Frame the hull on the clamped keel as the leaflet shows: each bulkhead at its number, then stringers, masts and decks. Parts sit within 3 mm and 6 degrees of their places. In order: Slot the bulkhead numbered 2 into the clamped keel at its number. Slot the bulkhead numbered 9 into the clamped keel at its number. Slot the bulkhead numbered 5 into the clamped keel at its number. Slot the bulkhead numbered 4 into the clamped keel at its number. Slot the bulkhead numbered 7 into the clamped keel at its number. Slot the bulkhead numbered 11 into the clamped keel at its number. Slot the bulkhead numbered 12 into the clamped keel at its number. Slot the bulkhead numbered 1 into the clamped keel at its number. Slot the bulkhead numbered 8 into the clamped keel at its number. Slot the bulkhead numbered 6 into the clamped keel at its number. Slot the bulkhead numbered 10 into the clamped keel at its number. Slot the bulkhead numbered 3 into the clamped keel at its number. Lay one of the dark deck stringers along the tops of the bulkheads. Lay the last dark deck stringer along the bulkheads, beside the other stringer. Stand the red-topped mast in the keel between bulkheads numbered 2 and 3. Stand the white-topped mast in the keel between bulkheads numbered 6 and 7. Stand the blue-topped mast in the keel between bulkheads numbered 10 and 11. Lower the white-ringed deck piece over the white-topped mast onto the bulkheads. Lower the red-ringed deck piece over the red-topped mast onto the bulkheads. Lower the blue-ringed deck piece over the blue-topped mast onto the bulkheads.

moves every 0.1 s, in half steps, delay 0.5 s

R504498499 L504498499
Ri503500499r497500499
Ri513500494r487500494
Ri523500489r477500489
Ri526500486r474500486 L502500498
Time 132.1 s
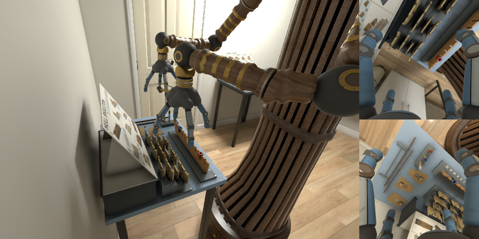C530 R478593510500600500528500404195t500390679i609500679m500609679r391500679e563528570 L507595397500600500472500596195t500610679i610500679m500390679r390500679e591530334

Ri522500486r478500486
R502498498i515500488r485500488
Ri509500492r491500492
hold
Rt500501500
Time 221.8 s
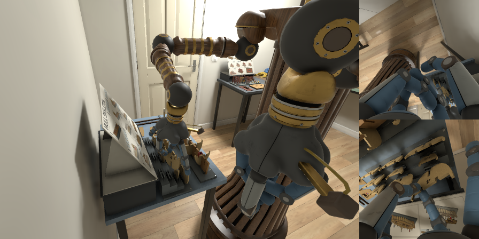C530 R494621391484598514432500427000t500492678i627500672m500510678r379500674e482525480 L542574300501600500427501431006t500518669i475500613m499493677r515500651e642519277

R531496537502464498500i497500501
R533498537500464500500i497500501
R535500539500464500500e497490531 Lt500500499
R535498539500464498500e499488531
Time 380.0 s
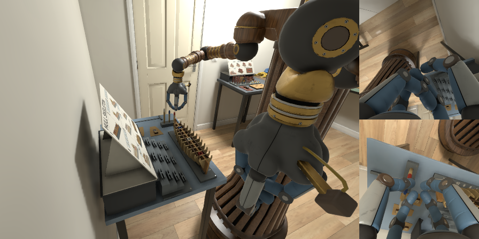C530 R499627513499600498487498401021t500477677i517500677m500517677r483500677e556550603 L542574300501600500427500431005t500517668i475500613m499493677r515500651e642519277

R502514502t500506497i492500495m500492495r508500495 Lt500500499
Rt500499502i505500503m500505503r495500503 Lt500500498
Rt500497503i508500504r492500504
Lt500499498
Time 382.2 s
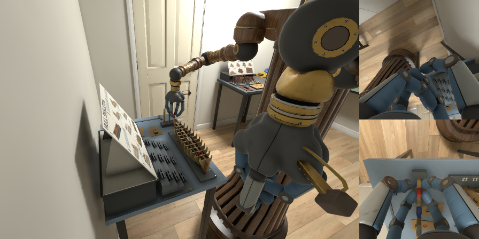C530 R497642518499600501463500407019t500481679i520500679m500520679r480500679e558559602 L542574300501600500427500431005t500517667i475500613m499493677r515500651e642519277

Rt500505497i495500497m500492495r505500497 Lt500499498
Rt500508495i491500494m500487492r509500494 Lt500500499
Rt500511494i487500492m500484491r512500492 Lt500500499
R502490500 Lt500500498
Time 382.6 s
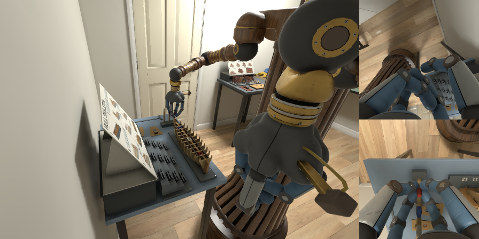C530 R497642518499600501463500407009t500487680i515500680m500515681r485500679e558559602 L542574300501600500427500431006t500518670i475500613m499493677r515500651e642519277

R502470500i488500493
R506450487t500509495r511501493 Lt500499498
R516436461 Lt500498498
R524432439e444478483
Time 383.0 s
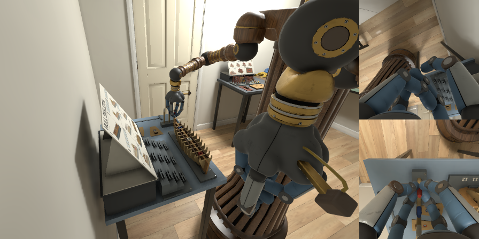C530 R497642518499600501463500407007t500488679i513500679m500515680r486500679e558559602 L542574300501600500427500431006t500518669i475500613m499493677r515500651e642519277

R528434424500502498500e429482474
R530438416e419490465
R532440413e411490456
R534446411
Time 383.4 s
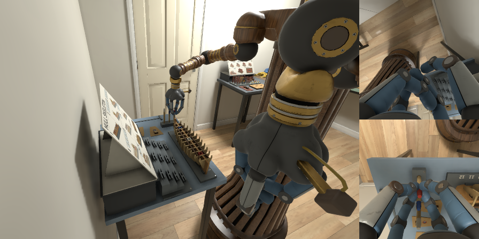C530 R497634516499600501463500407006t500488679i513500679m500515680r487500679e555556601 L542574300501600500427500431005t500517667i475500613m499493677r515500651e642519277

R535456407
R536468403 Lt500501501
R537480398
R537490396e402506399
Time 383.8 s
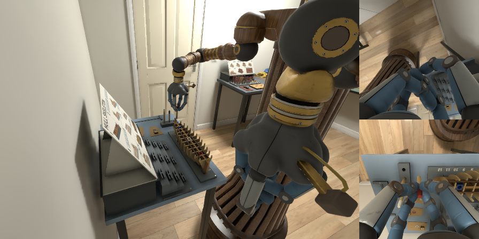C530 R503620499500600501463500407006t500488679i513500679m500515680r487500678e538552595 L542574300501600500427500431004t500516665i475500613m499493677r515500651e642519277

R537496398e405484394 Lt500500501
R537498398e410466388 Lt500500501
R537500398e421480384 Lt500501502
R538502400e435502381
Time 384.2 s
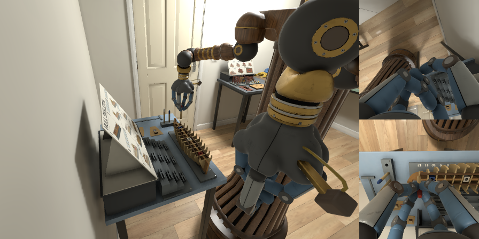C530 R510611478500600501462501407006t500488679i513500679m500515680r487500678e516552578 L542574300501600500427500431004t500516666i475500613m499493677r515500651e642519277

R538506400e447512377 Lt500501502
R538506400 Lt500501502
R537508398 Lt500501502
R536510401
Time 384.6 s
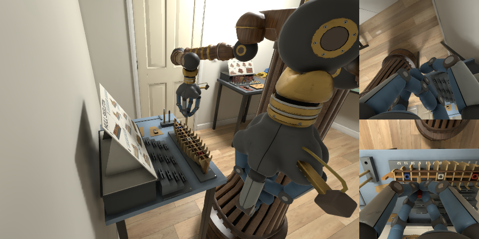C530 R518611455500600501463501407006t500488679i513500679m500515680r487500678e496548553 L542574300501600500427500431004t500517667i475500613m499493677r515500651e642519277

R535510407 Lt500500498
R530512424e493512412 Lt500501499
R518518452i489501494e499512447 Lt500500499
R508518478e502514477 Lt500499498
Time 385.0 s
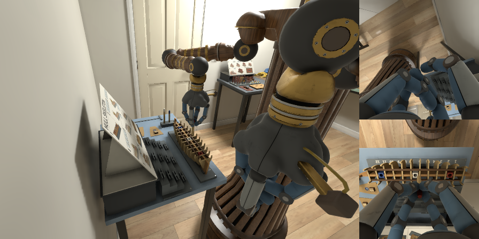C530 R525612432500600502463501407006t500488679i513500679m500515680r487500678e486550524 L542574300501600500427500431006t500518670i475500613m499493677r515500651e642519277

R503510495e501508496
hold
Lt500498498
R500498502498498500500
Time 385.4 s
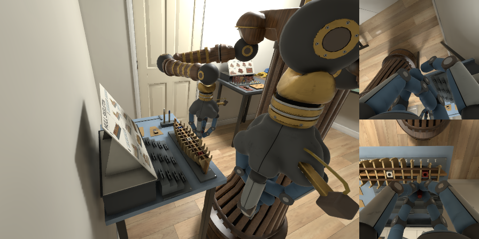C530 R532615413500600502463502407006t500488679i513500679m500515680r487500678e484553503 L542574300501600500427501431007t500519669i475500613m499493677r515500651e642519277

hold
Lt500500499
hold
R501500504
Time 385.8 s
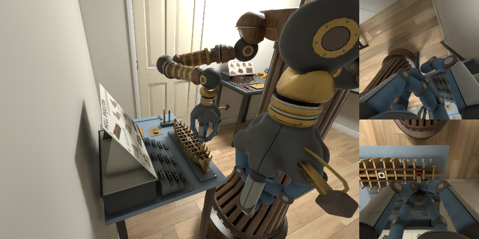C530 R533617411500600501463501407006t500489679i513500679m500515680r487500678e484554502 L542574300501600500427500431005t500517667i475500613m499493677r515500651e642519277

R501500506
Lt500500501
hold
hold
Lt500501501
